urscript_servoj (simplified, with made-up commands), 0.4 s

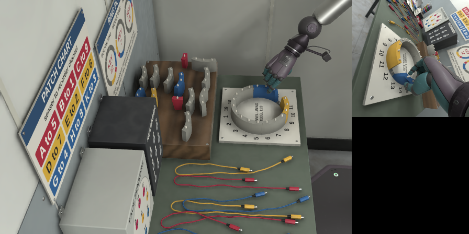R joints 94 74 61 126 -54 14 -74, 405 -98 -7, 35 -6 -94, 46 88 11, 13, tips 15 27 124, 16 67 125, 7 44 65, -10 42 59, -22 40 54. Torso joints 704. Base. Camera 522 1101 1064, 13 -69 -71, -99 -12 -7
servoj([1.6447, 1.2863, 1.0694, 2.2059, -0.9350, 0.2473, -1.2977])
rq_move(221)
set_thumb([0.015, 0.027, 0.124])
set_index([0.016, 0.067, 0.125])
set_middle([0.007, 0.044, 0.065])
set_ring([-0.010, 0.042, 0.059])
set_little([-0.022, 0.040, 0.054])
set_torso([0.704])
set_base([0.000, 0.000, 0.0000])

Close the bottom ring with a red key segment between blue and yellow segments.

servoj([1.4715, 1.0544, 1.0791, 2.1257, -0.7849, 0.1688, -1.0180])
rq_move(218)
set_middle([0.006, 0.043, 0.073])
set_ring([-0.010, 0.040, 0.065])
set_little([-0.021, 0.040, 0.058])
